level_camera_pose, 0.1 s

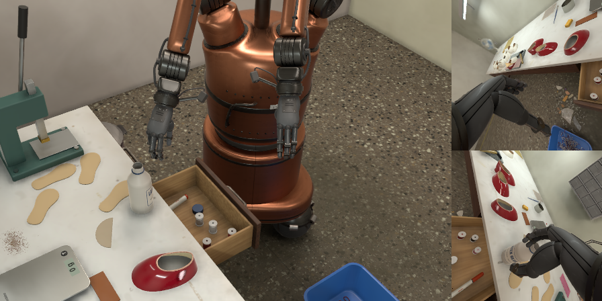R -139 919 1032, 1 100 -1, -38 -1 -93, 46, tips 12 10 104, 20 69 105, 6 69 105, -8 34 55. L 155 853 995, 0 100 0, 2 0 100, 81, tips 13 10 103, 18 -89 104, 3 -89 105, -11 -90 102. Camera 1215, 2 67 75, 100 -2 0
R465730508501600499462499407046t500500500i500500500m500500500r500500500 L539713499500600500502500600081t500500500i500500500m500500500r500500500

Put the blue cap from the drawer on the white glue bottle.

R473736513500600499458499409046
